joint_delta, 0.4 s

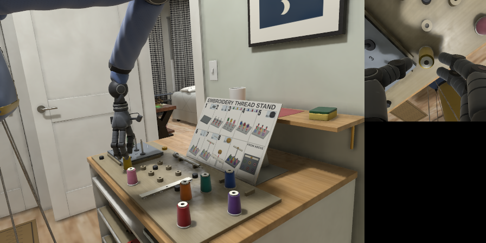R joints 94 24 -122 123 -63 -12 -48, 538 -69 90, -1 0 -100, -60 -80 1, 46, tips 0 -35 177, 15 33 178, -15 34 178. Torso joints 825. Camera 344 -1099 422, 40 89 -21, 90 -42 -8

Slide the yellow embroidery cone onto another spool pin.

R480498493485509484487499t500500500i500500500m500500500
